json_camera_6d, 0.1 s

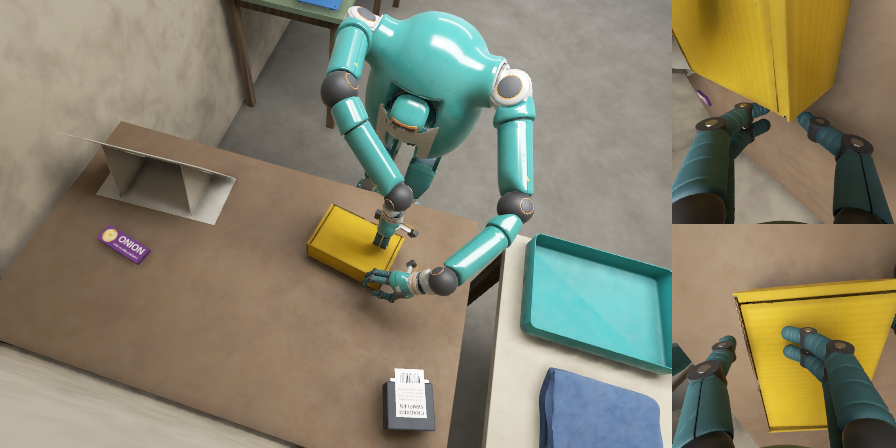R 145 47 1178, -5 48 87, -49 75 -44, 54, tips 0 -65 149, 12 5 144, -12 6 144. L 104 186 1135, -70 18 69, 58 72 39, 30, tips 0 24 145, 12 -23 147, -12 -23 146. Base. Camera 1146, 5 -47 -88
{"right": {"position": [0.145, 0.047, 1.178], "rotation": [0.872, 0.447, -0.198, -0.487, 0.752, -0.444], "gripper": 0.054, "thumb": [0.000, -0.065, 0.149], "index": [0.012, 0.005, 0.144], "middle": [-0.012, 0.006, 0.144]}, "left": {"position": [0.104, 0.186, 1.135], "rotation": [0.427, -0.675, 0.602, 0.576, 0.716, 0.394], "gripper": 0.030, "thumb": [0.000, 0.024, 0.145], "index": [0.012, -0.023, 0.147], "middle": [-0.012, -0.023, 0.146]}, "base": [0.000, 0.000, 0.000]}

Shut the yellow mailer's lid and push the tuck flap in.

{"right": {"position": [0.136, 0.030, 1.159], "rotation": [0.879, 0.436, -0.194, -0.474, 0.754, -0.454], "gripper": 0.060, "thumb": [0.000, -0.061, 0.145], "index": [0.012, 0.015, 0.147], "middle": [-0.012, 0.014, 0.146]}, "left": {"position": [0.120, 0.193, 1.109], "rotation": [0.411, -0.690, 0.595, 0.601, 0.697, 0.393], "gripper": 0.035, "thumb": [0.000, 0.026, 0.145], "index": [0.012, -0.025, 0.147], "middle": [-0.012, -0.025, 0.146]}, "base": [0.000, 0.000, 0.000]}
